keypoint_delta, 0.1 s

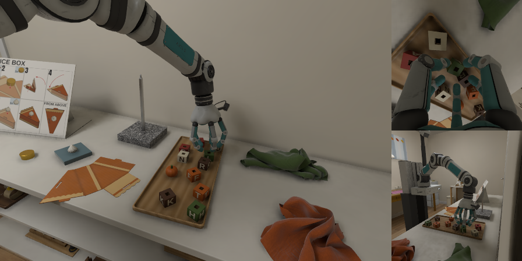R 74 367 617, 19 97 -14, -33 -7 -94, 53, tips 0 -35 147, 33 -11 147, 20 28 146, -20 28 146, -33 -11 147. Base. Camera 431, 3 45 89, 100 -7 0

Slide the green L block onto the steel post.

R500518500500500500500501500i500500499m500500500r500500500l500500499 B500500500
